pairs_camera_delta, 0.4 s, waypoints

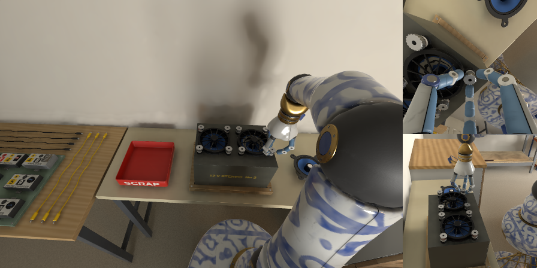R 261 54 631, 0 68 73, 9 73 -68, 29, tips 0 -22 146, 20 11 147, -20 11 147. Base. Camera 711, 0 -69 -73

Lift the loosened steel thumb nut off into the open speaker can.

position x=+0 y=+1 z=+1 rotation rx=+0.0 ry=+1.1 rz=+1.2 grip=-9 thumb thumb_x=+0 thumb_y=+4 thumb_z=+1 index index_x=-5 index_y=-3 index_z=+0 middle middle_x=+5 middle_y=-2 middle_z=+0 | base forward=+0 left=+0 turn_left=+0.0
